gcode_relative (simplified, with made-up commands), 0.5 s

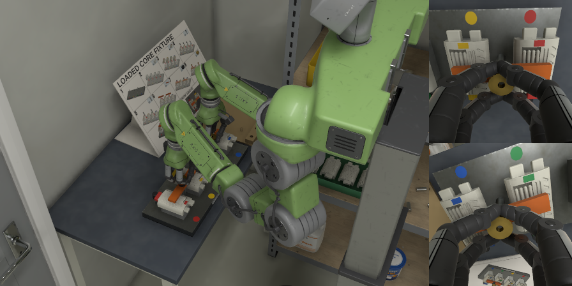R 457 -179 110, 0 0 -100, 26 96 0, 0, tips 20 -5 145, 18 6 146, -18 7 146, -18 -8 145. L 458 19 110, 0 -1 -100, 5 100 -1, 0, tips 20 1 144, 18 -6 146, -18 0 144, -18 5 145. Base. Camera -150 957 1355, 33 -63 -70, -89 -45 -2

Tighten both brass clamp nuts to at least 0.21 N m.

T1 G91 G1 X0.0 Y-0.3 Z-0.3 A-0.2 B0.3 C-58.1 S0.0
T2 G91 G1 X0.0 Y-0.5 Z-0.3 A0.0 B-0.1 C-55.9 S0.3
